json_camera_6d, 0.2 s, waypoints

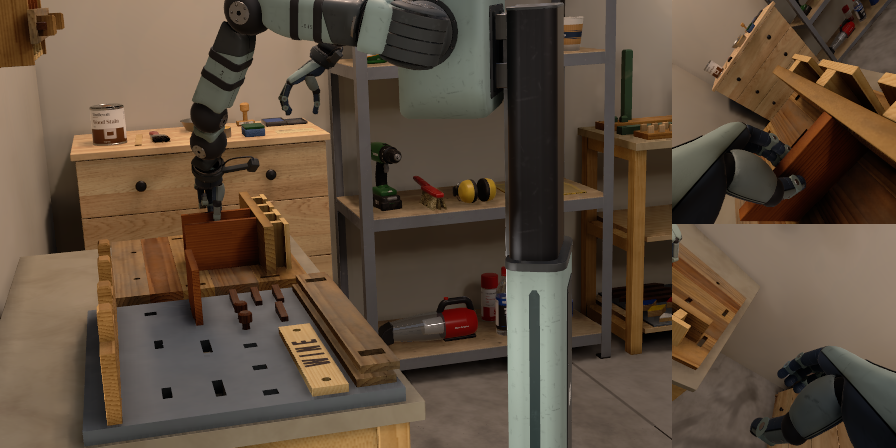R -79 -264 2297, 4 97 23, -99 1 12, 50, tips 13 8 105, 18 71 106, 3 71 105, -10 72 102. L -244 -9 2023, 5 97 24, 23 23 -95, 10, tips 13 -28 104, 20 -51 105, 5 -51 105, -8 -36 47. Base. Camera 540, -5 -97 -23
{"right": {"position": [-0.079, -0.264, 2.297], "rotation": [-0.117, 0.232, -0.966, -0.992, 0.015, 0.124], "gripper": 0.050, "thumb": [0.013, 0.008, 0.105], "index": [0.018, 0.071, 0.106], "middle": [0.003, 0.071, 0.105], "ring": [-0.010, 0.072, 0.102]}, "left": {"position": [-0.244, -0.009, 2.023], "rotation": [0.971, -0.102, 0.214, 0.232, 0.225, -0.946], "gripper": 0.010, "thumb": [0.013, -0.028, 0.104], "index": [0.020, -0.051, 0.105], "middle": [0.005, -0.051, 0.105], "ring": [-0.008, -0.036, 0.047]}, "base": [0.000, 0.000, 0.000]}

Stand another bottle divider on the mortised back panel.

{"right": {"position": [-0.079, -0.265, 2.297], "rotation": [-0.118, 0.228, -0.966, -0.992, 0.009, 0.124], "gripper": 0.050, "thumb": [0.013, 0.008, 0.105], "index": [0.018, 0.071, 0.106], "middle": [0.003, 0.071, 0.105], "ring": [-0.010, 0.072, 0.102]}, "left": {"position": [-0.244, -0.010, 2.022], "rotation": [0.971, -0.102, 0.214, 0.232, 0.226, -0.946], "gripper": 0.011, "thumb": [0.013, -0.027, 0.104], "index": [0.020, -0.051, 0.105], "middle": [0.005, -0.052, 0.105], "ring": [-0.008, -0.035, 0.047]}, "base": [0.000, 0.000, 0.000]}
